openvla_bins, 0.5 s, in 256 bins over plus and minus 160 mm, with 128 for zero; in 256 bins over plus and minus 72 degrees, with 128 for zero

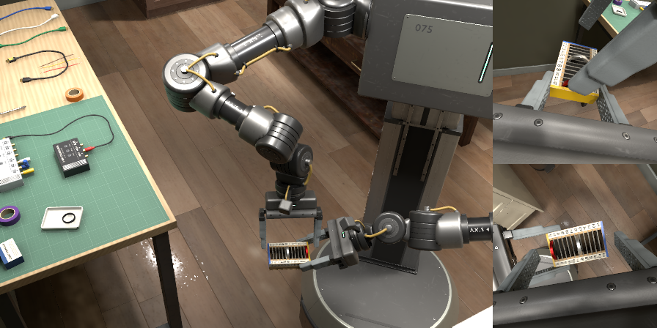R 100 179 1304, 2 92 39, -100 3 -2, 110. L 135 213 1335, -90 33 27, -4 -69 72, 61. Camera 1919, 0 -72 -69

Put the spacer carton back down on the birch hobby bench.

128 138 138 128 128 128 243 128 128 128 128 128 128 127
